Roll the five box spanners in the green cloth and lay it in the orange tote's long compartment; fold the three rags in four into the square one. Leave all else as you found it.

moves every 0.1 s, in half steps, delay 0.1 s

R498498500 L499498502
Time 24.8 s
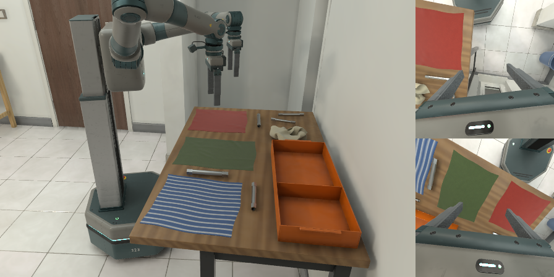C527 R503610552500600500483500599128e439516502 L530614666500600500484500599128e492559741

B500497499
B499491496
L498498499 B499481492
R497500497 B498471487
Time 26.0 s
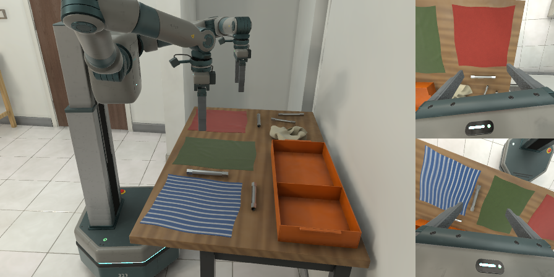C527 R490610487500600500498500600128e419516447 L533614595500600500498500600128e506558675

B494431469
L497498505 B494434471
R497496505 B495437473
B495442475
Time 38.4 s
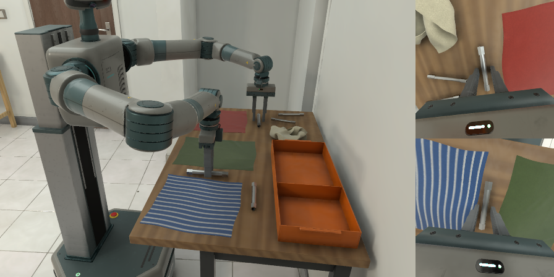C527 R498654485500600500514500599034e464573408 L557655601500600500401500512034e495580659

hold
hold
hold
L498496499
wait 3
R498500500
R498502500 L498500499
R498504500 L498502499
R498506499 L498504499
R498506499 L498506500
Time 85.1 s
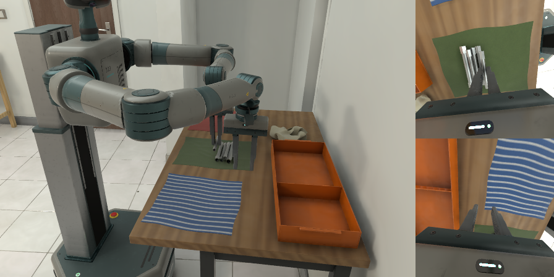C527 R526638467500600500401500517040e464566408 L507647525504600499401504516012e511580610

L520516497
L512516499498500492500
hold
L502504501500500498510
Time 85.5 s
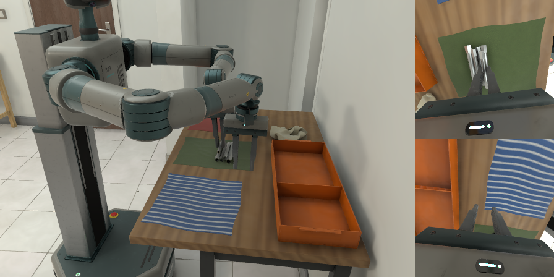C527 R526638467500600500401500517040e464566408 L510650525510600498402510516012e511581610

L500500502500500500507
hold
hold
hold
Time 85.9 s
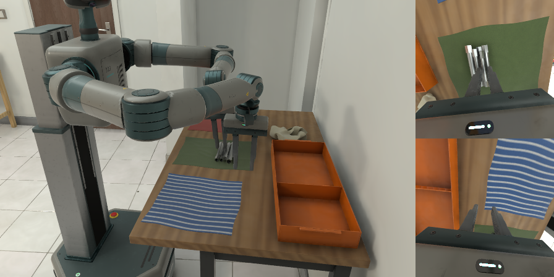C527 R526638467500600500401500517040e464566408 L510650525510599498402510516019e511581610

hold
hold
hold
hold
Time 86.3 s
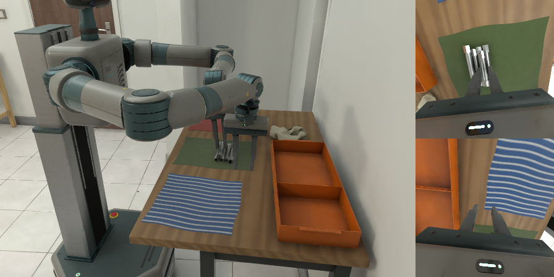C527 R526638467500600500401500517040e464566408 L510650525510599498402510516019e511581610

hold
hold
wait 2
L499494502
L499488502
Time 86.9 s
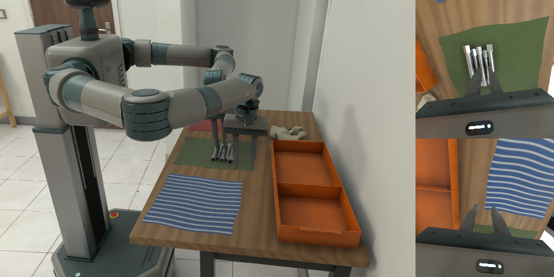C527 R526638467500600500401500517040e464566408 L510650525510599498402510516019e511581610

R499500502e505500503 L499480502e501480498
Re505494503 L498472500e500472498
Re505488503 L498464500e500466498
Re505484503 L496460501e500462498
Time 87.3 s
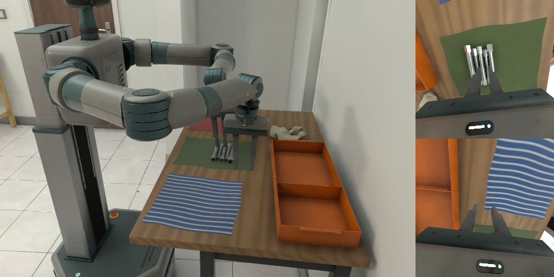C527 R526638467500600500401500517040e464565408 L510647525510599498402510516019e511577610

Re505482505 L497454503e500458498
Re505480505 L499450502e500452500
Re505476505 L499444502e500448500
Re505474505 L499440502e500446498
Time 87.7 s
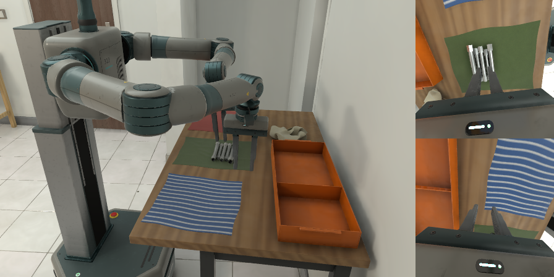C527 R526638467500600500401500517040e465562408 L510640525510599498402510516019e511570610

Re505474505 L499440502e500444498
Re506474507 L499438502e500444498
Re506472507 L499440502e500442498
R496498501e506472507 L499440502e500444498
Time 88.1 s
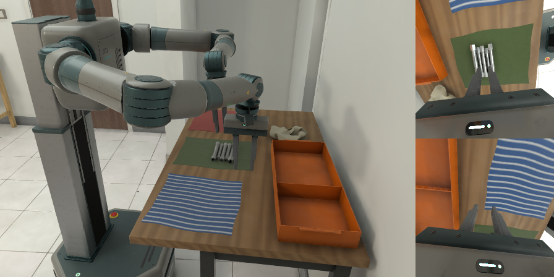C527 R526638467500600500401500517040e465557409 L510631525510599498402510516019e511561610

Re506474507 L499442502e500446498
Re504478507 L499446502e500450498
Re506478509 L498450500e500454498
Re506480509 L498456500e500458498
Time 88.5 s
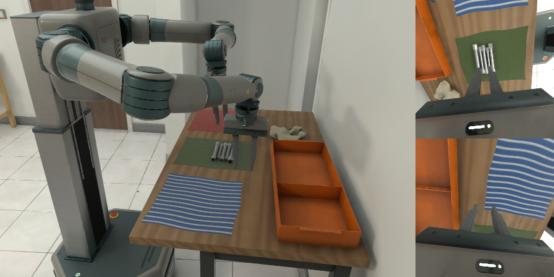C527 R526638467500600500401500517040e465553409 L510622525510599498402510516019e511552610

Re506484509 L496462501e500466498
R498496500e504488507 L497468503e501472498
Re504492507 L499474502e500480500
L499482502
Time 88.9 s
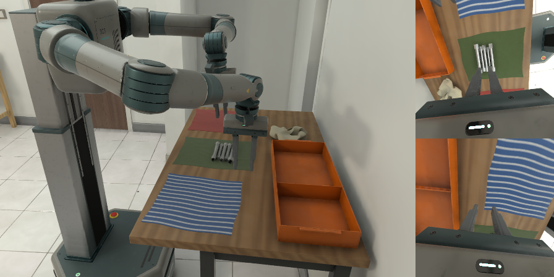C527 R526638467500600500401500517040e465550410 L510617525510599498402510516019e511547610

L499490502
hold
hold
R502498516500500500504 L511508510500500500525
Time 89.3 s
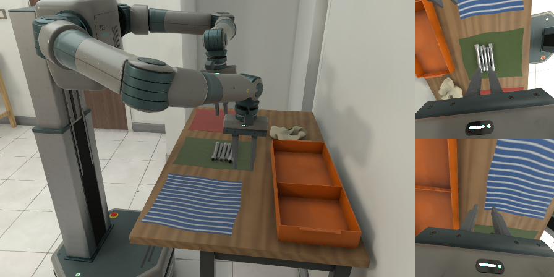C527 R526638467500600500401500517040e465550410 L510615525510599498402510516019e511546610

R504500532 L525520519499502502500
R507504554502500500500 L542536531499500504500
R508506568 L555548540498500507500
R510508578504500499500 L562554545498500507500
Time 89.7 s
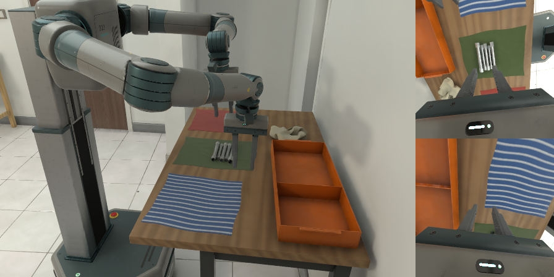C527 R527638472500600501401500517044e468551413 L514619527508600498402509517044e510549614

R509508582 L566556546496500507500
R511508582504500499500 L566556546496500507500
R511508580503500497500e537514553 L566558546496500507500
R511512580503500497500e535510551 L564562544498502507500
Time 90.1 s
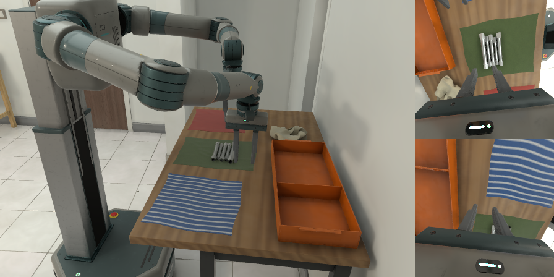C527 R529640484500600502401500517044e474553421 L525628534504600496401504517044e509555621

R508518576504500499500 L559568539498500507500
R507528572504500499500 L551576531
R505538565 L539582524499500502500
R504538552 L527576516
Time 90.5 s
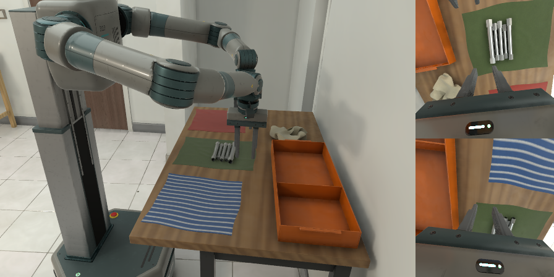C527 R530643496501600504401500517044e479556429 L534639540500600495401500517044e507561623

R503532538 L517560510
R502518524 L509536504
hold
hold
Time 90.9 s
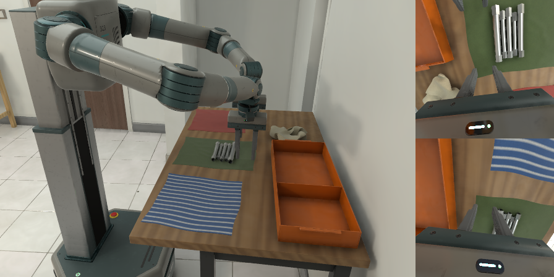C527 R531648502501600505401500517044e480559433 L537648542499600495401500517044e507565623

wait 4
R498498499
hold
hold
hold
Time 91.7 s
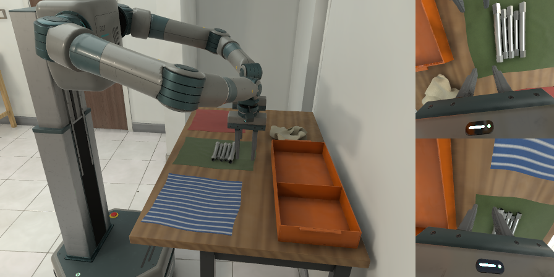C527 R531649502501600505401500517044e480559433 L537649541500600495401501517044e506565623

R498506499 L498504499
R498514499 L498512499
R498522499 L498520499
R498524500 L498524499
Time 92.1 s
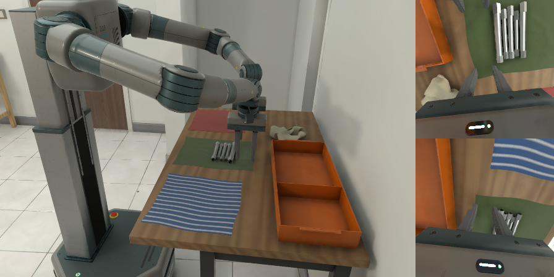C527 R531650502501600505401500517044e480560433 L537650541500600495401501517044e506566622

R498526500 L498524500
R498524500 L498522500
L498516500
R496508501
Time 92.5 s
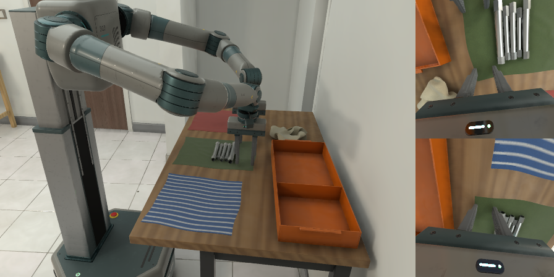C527 R531654502501600505401500517044e480563434 L537654541500600495401500517044e506568622

hold
hold
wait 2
R498500500 L498500500
R498504500 L498504500
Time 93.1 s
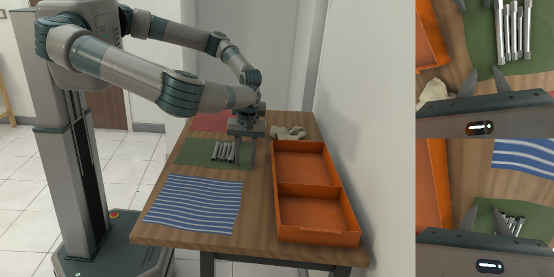C527 R531655502501600505401500517044e480563434 L538655541500600495401501517044e506569621

R498506500 L498506500
R498506500 L498508500
R498506500 L498506500
L498506500
